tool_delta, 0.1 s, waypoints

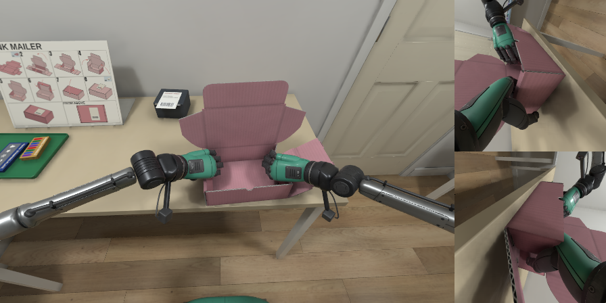R 149 482 380, -8 56 82, -100 0 -9, 0, tips 10 42 124, 21 57 126, 3 54 125, -12 53 121, -28 52 109. L -65 481 353, -5 81 58, -99 4 -13, 30, tips 15 -25 124, 21 -70 125, 4 -70 125, -12 -69 122, -28 -72 109. Base. Head -2 41. Camera 1290, 0 74 67, 100 0 0

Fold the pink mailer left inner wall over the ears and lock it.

R508499507500500500500t506515495i500489496m501495498r500500500l500499500 L500498501501500501501t500501500i501501500m500500500r500499500l500499500 B500500500 E499500
